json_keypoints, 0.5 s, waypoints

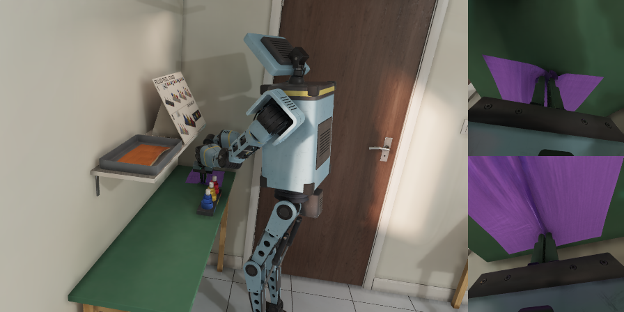R 565 -217 15, 8 -21 -97, 93 37 0, 2. L 495 -46 17, 10 -27 -96, 93 36 0, 7. Base. Camera -476 1475 804, 43 -84 -33, -87 -48 9
{"right": {"points": [555.3, -191.7, 131.8, 555.2, -220.8, 14.9, 575.6, -212.7, 14.9]}, "left": {"points": [483.0, -14.2, 131.7, 508.0, -41.1, 16.6, 482.5, -51.0, 16.6]}, "base": [0.0, 0.0, 0.000]}

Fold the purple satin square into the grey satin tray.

{"right": {"points": [555.1, -192.7, 127.8, 554.0, -222.3, 10.9, 575.8, -213.7, 10.9]}, "left": {"points": [484.0, -14.1, 131.7, 509.3, -40.8, 16.7, 483.1, -51.0, 16.7]}}
